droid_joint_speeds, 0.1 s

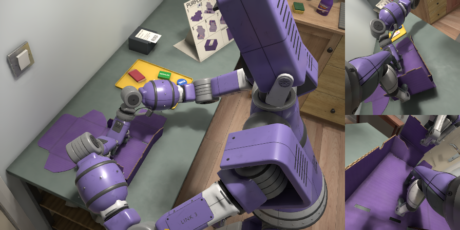R joints 57 15 -43 77 61 -72 -47, 496 5 -1, 1 -1 -100, 16 99 -1, 30, tips 16 16 107, 16 78 107, 7 44 74, -10 40 66. L joints 67 41 -47 94 85 -80 -48, 473 133 106, 0 5 -100, -6 100 5, 32, tips 16 -14 107, 16 -78 107, 6 -43 75, -10 -40 67. Torso joints 486. Base. Camera 154 612 994, 16 -64 -75, -94 -33 8

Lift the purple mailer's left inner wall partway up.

[0.00, 0.00, 0.00, 0.00, 0.00, 0.00, 0.00, 0.64, 0.000, 0.000, 0.000, 0.000, 0.000, 0.000, 0.000, 0.000, 0.000, 0.000, 0.000, 0.000, -0.01, 0.00, 0.00, 0.03, -0.01, 0.00, 0.02, 0.68, 0.000, 0.000, 0.000, 0.000, 0.000, 0.000, 0.000, 0.000, 0.000, 0.000, -0.001, -0.009, 0.000, 0.000, 0.000, 0.00]
